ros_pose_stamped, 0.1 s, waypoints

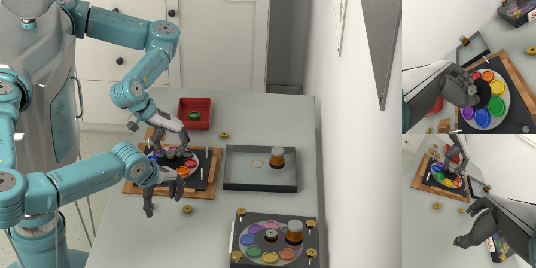R 446 -248 93, 0 0 -100, 58 81 0, 70, tips 15 4 125, 24 89 126, 6 89 125. L 425 2 65, -1 -1 -100, -94 -34 1, 31, tips 15 -24 124, 24 -70 125, 7 -70 125. Base. Camera 690 -1465 1150, -10 82 -57, 99 12 -1
right_pose: {position: {x: 0.4455, y: -0.2475, z: 0.0929}, orientation: {x: -0.305, y: -0.952, z: -0.001, w: 0.001}}
right_gripper: {position: 0.0700}
right_thumb: {thumb_x: 0.0152, thumb_y: 0.0040, thumb_z: 0.1245}
right_index: {index_x: 0.0237, index_y: 0.0888, index_z: 0.1256}
right_middle: {middle_x: 0.0063, middle_y: 0.0894, middle_z: 0.1252}
left_pose: {position: {x: 0.4251, y: 0.0017, z: 0.0645}, orientation: {x: 0.817, y: -0.576, z: -0.001, w: 0.005}}
left_gripper: {position: 0.0313}
left_thumb: {thumb_x: 0.0153, thumb_y: -0.0236, thumb_z: 0.1240}
left_index: {index_x: 0.0239, index_y: -0.0701, index_z: 0.1250}
left_middle: {middle_x: 0.0067, middle_y: -0.0696, middle_z: 0.1249}
base: {forward: 0.0000, left: 0.0000, turn_left: 0.000}

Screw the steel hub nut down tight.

right_pose: {position: {x: 0.4457, y: -0.2487, z: 0.0942}, orientation: {x: -0.305, y: -0.952, z: -0.002, w: 0.001}}
right_thumb: {thumb_x: 0.0153, thumb_y: 0.0041, thumb_z: 0.1245}
right_index: {index_x: 0.0236, index_y: 0.0890, index_z: 0.1256}
right_middle: {middle_x: 0.0063, middle_y: 0.0896, middle_z: 0.1252}
left_pose: {position: {x: 0.4251, y: 0.0017, z: 0.0625}, orientation: {x: 0.917, y: -0.398, z: -0.002, w: 0.001}}
left_gripper: {position: 0.0279}
left_thumb: {thumb_x: 0.0153, thumb_y: -0.0244, thumb_z: 0.1235}
left_index: {index_x: 0.0239, index_y: -0.0692, index_z: 0.1250}
left_middle: {middle_x: 0.0067, middle_y: -0.0684, middle_z: 0.1249}
base: {forward: -0.0004, left: -0.0004, turn_left: 0.000}
